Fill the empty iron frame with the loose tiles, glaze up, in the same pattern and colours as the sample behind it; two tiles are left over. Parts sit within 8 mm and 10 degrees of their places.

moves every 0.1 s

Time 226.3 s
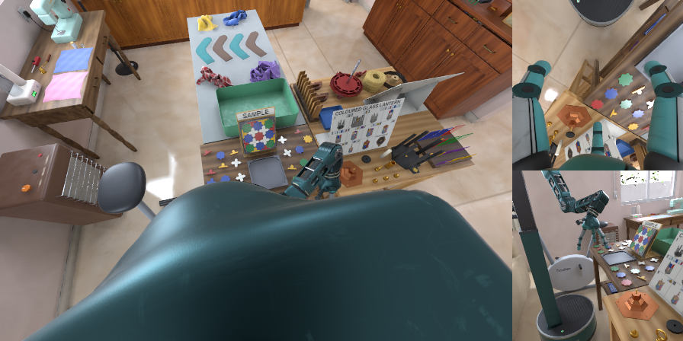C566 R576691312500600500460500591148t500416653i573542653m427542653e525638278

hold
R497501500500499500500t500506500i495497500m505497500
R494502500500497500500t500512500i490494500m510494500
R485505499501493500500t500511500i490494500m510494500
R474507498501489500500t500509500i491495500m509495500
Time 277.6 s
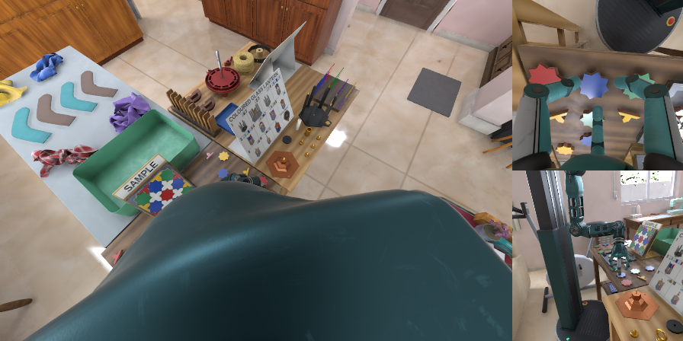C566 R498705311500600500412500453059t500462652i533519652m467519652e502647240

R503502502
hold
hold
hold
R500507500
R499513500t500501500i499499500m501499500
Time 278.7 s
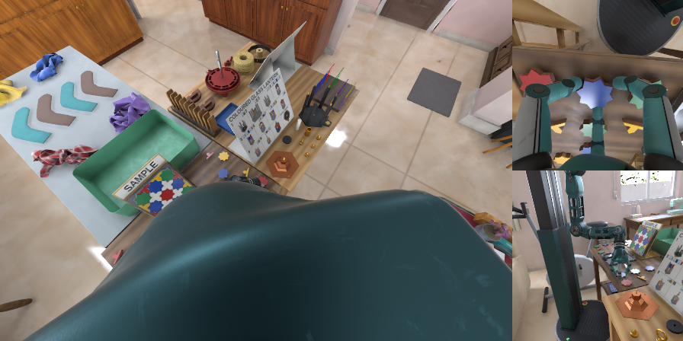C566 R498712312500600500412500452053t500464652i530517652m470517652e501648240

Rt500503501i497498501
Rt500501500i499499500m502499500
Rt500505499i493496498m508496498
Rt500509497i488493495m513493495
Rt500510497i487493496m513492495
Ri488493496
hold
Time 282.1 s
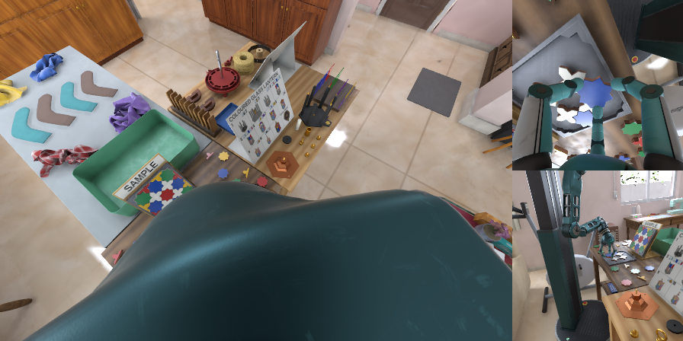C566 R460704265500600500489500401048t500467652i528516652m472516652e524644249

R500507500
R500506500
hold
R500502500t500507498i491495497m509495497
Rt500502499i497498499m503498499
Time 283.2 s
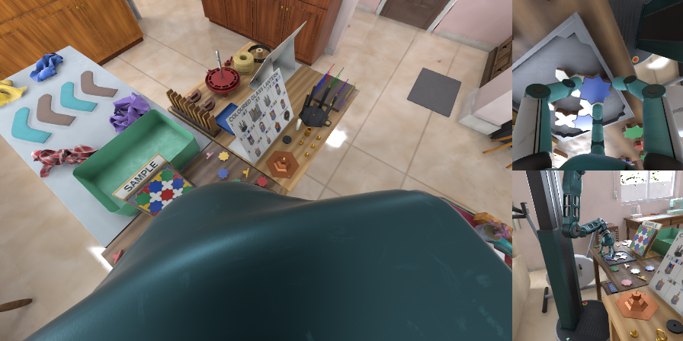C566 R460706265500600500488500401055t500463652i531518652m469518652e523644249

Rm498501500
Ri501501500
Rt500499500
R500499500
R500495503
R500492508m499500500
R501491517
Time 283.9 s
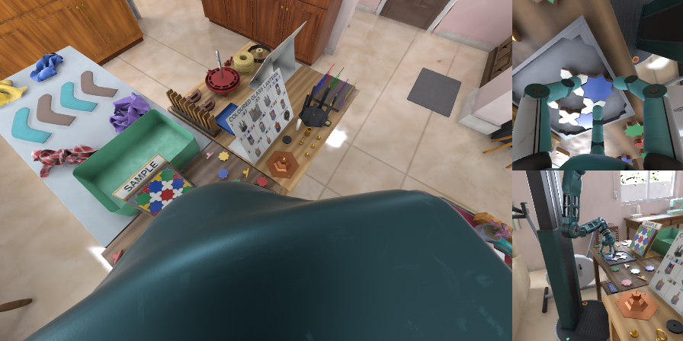C566 R460704268500600500488500401057t500463652i532518652m468518652e523644248

R501491527501501500500t500499500i502501500m499501500
R501493538
R500495547500502500500
R500498554
R500498558501502500500
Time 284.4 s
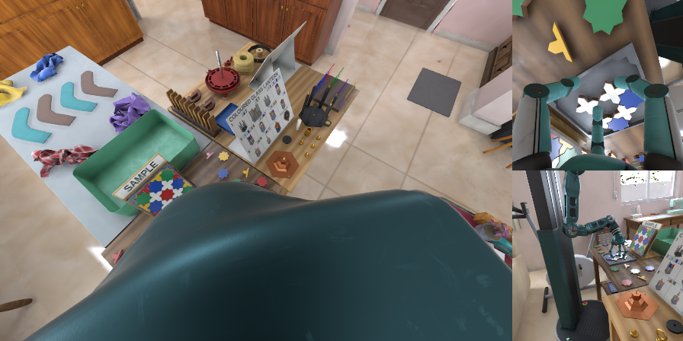C566 R460702290500600499486499401060t500462652i533519652m467519652e516646240

R501499560
R501500560501501500500
R501500560501502500500
R501500560
R501501556
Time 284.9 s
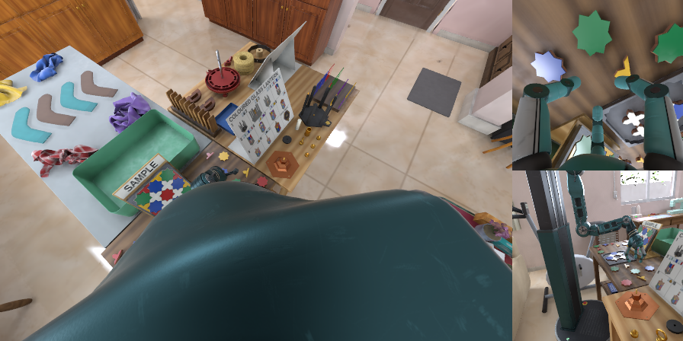C566 R460702321500600499483499401060t500462652i533519652m467519652e499648249

R501504551501501499500
R500506541
R500507533501501500500
R500506523
R500505515501501500500
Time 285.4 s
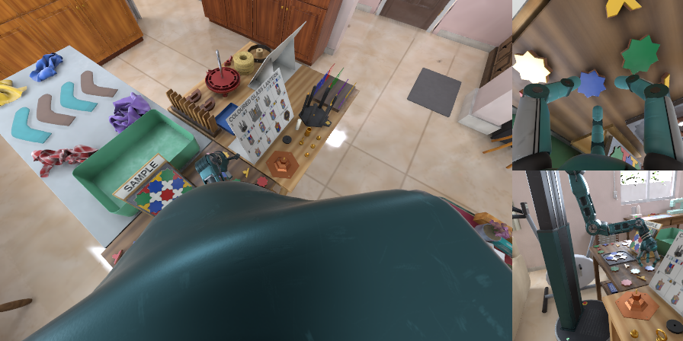C566 R461705338500600499482499402060t500462652i533519652m467519652e490646263

R499504507
R499502503
hold
hold
R500506500
R500513500t500502500i499499500m501499500
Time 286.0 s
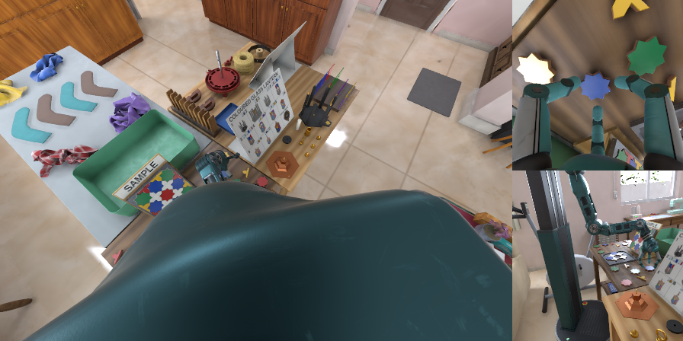C566 R461706340500600500481500402060t500462652i533519652m467519652e490646265

R500515500i497498500m503498500
R500512500t500506499i493496499m508496498
R500507500t500502500i498499500m502499500
R500503500t500503500i497498500m503498500
Rt500506499i493496498m507496498
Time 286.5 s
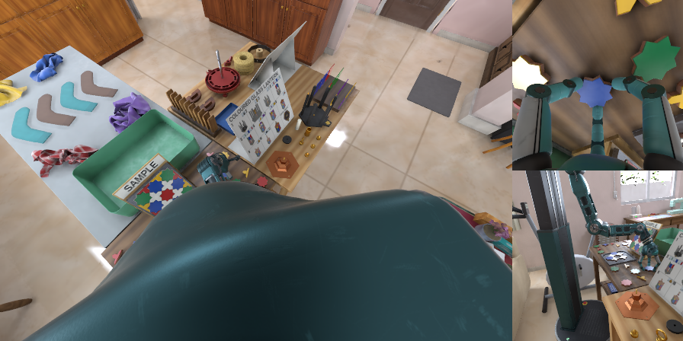C566 R461711340500600500481500402052t500465652i530517652m471517652e489646266

R500501500t500510497i488493496m513493496
hold
Rt500511497i488493496m513492496
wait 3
R500500500
R500497500
R500493499
R500488496
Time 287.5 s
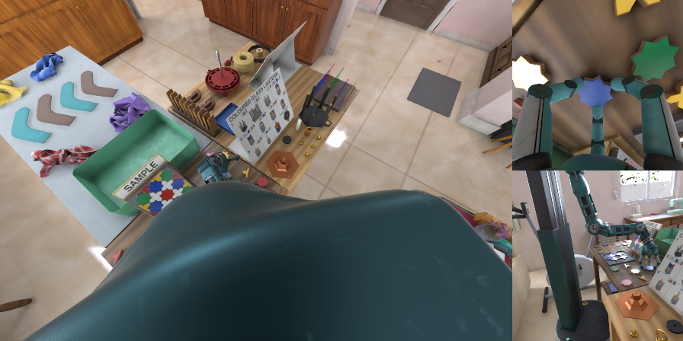C566 R460710340500600500481500402048t500467652i528516651m473516652e489646265

R499484491
R498483482500499500500
R497484473
R497489460500498500500
R496493451500498500500
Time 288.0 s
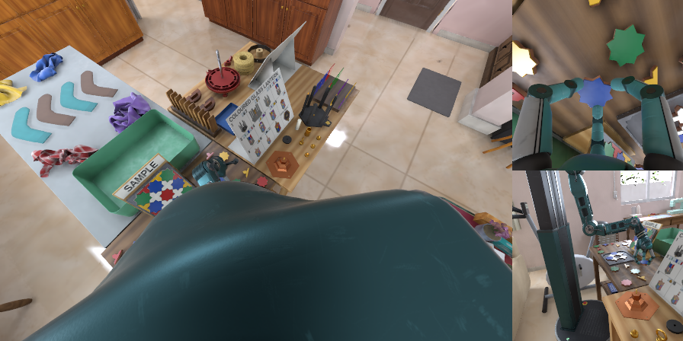C566 R459703329500600501483501402048t500467652i528516651m473516652e494647256

R495496443499497500500
R495498441499497500500
R495500443499497500500
R495502447
R496503456499498501500
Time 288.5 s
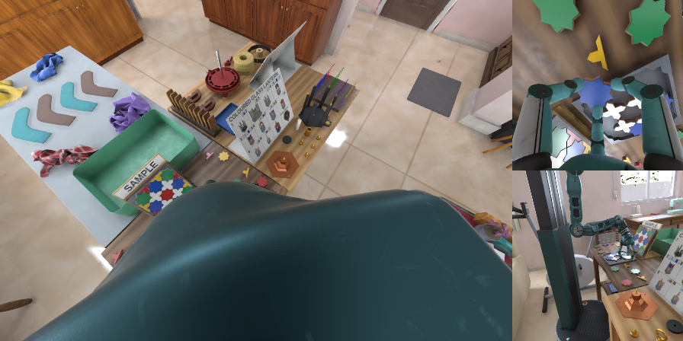C566 R457702300501600501487501401048t500467652i528516651m473516652e507647242

R497504466
R497504476499499500500
R498503484
R499502491
hold
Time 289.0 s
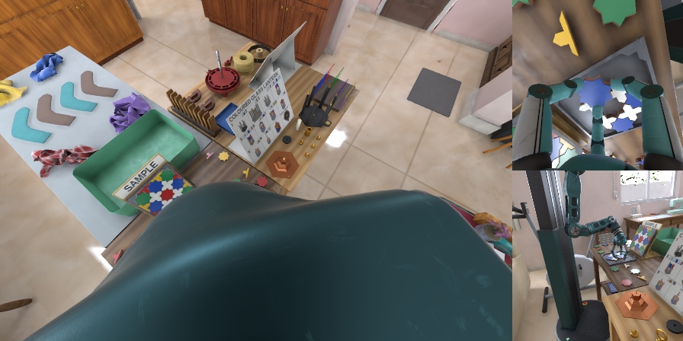C566 R456703288500600501489501401048t500467652i528516651m473516652e514646242

hold
R500500500
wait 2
R499504500
R499507500
R499507500
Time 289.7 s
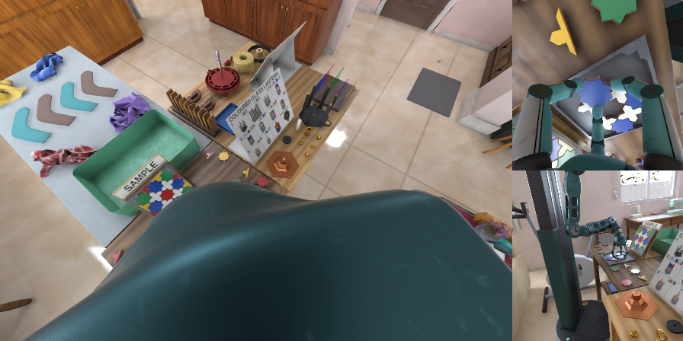C566 R456705288500600500489500401048t500467652i528516651m473516652e513646242

R500506500
R500504500
Rt500508498i492495498m510494497
Rt500503499i497498499m503498499
R500500500t500499500i501500500m499500500
Rt500499500m499501500
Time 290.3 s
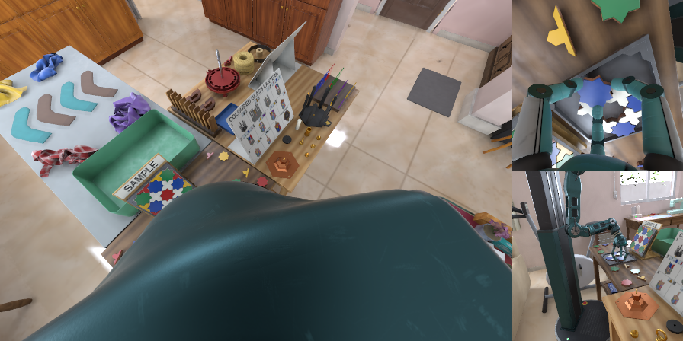C566 R456706288500600500489500401050t500466652i529516652m472516652e513646242

Rt500498500i501501500m499501500
Ri501501500m499501500
hold
Rt500499500i501501500m498501500
Ri502501500m498501500
Rm498501500
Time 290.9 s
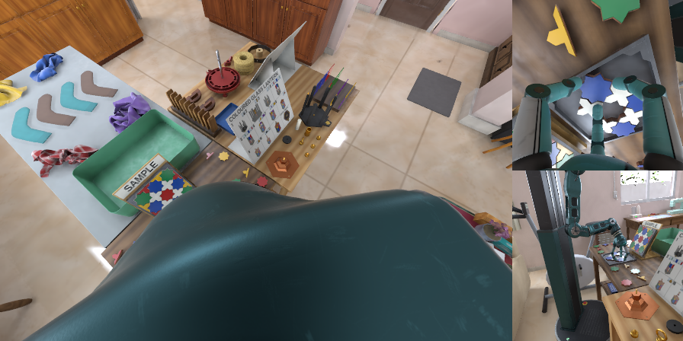C566 R456706288500600500489500401055t500463652i531518652m469518652e513646242

Rt500499500
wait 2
R503496502500502500500
R507492504500505500500
R513490509500510500500
R519491514500515500500t500499500i501501500m499501500
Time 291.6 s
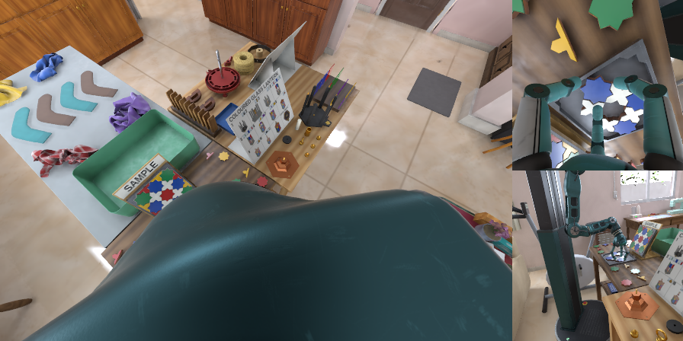C566 R459704290500600500482500402057t500463652i532518652m468518652e513646241

R528493521500521500500
R535495525500526500500
R540497529500531500500
R543499531500533499500
R544500533500534499500
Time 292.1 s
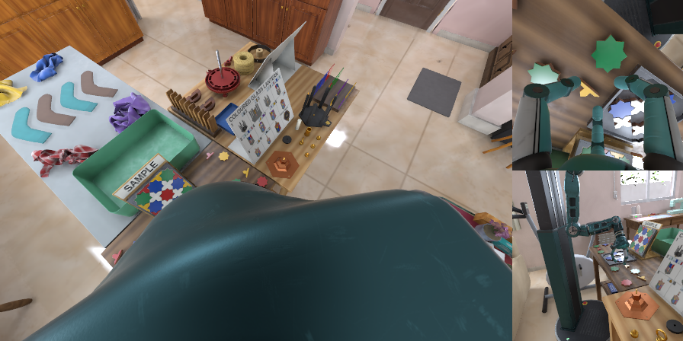C566 R476702303499600499439499421059t500462652i533519652m467519652e508647238

R545500533501534499500
R545500533501534499500
R545500532500534498500
R542501531500532498500
R537504528500529499500
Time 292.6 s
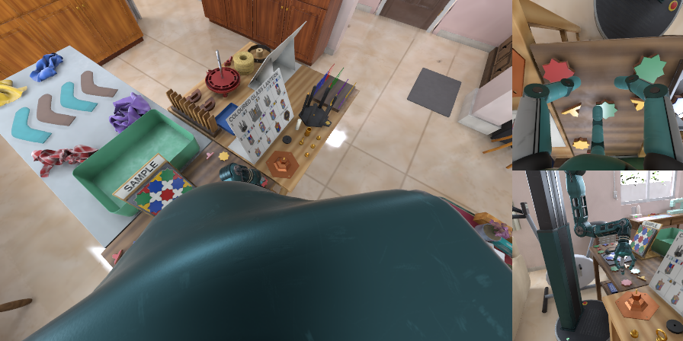C566 R501702320499600500403499474059t500462652i533519652m467519652e498648253

R531506523500524499500
R525507518500519499500
R517506513501513499500
R511505508500509499500
R506504504500505499500
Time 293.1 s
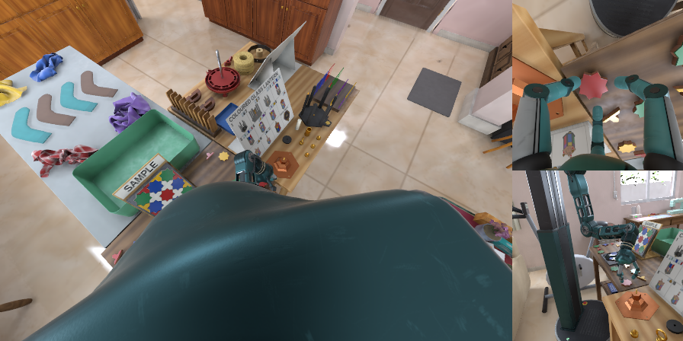C566 R511705327499600500400499500059t500462652i533519652m467519652e498647262

hold
R500501501
hold
R500500500
hold
R500501500
R500506500
